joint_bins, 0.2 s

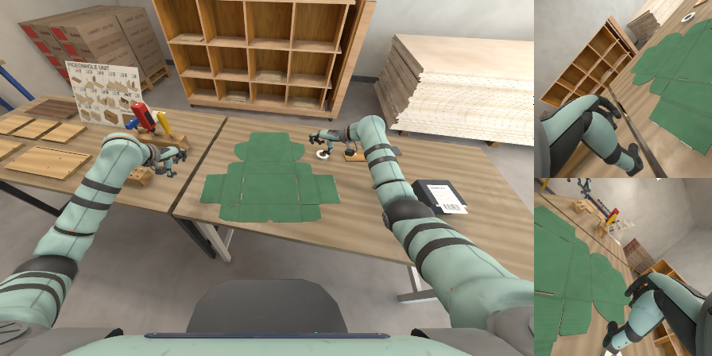R joints 48 23 -1 57 86 -81 -31, 636 -203 119, 15 20 -97, 60 76 25, 31, tips 13 8 93, 13 68 92, 5 37 62. L joints 23 44 -7 105 71 -87 35, 511 305 141, 6 -4 -100, -96 26 -7, 31, tips 13 -8 93, 13 -68 92, 5 -37 62. Torso joints 334. Base. Head 0 49. Camera 95 1 608, 62 0 -78, 0 -100 0

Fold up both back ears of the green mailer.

128 127 128 124 127 131 123 62 128 131 128 128 126 128 128 128 128 139 117 121 106 130 147 91 61 128 125 128 128 130 128 128 128 128 128 128 128 128 128 128
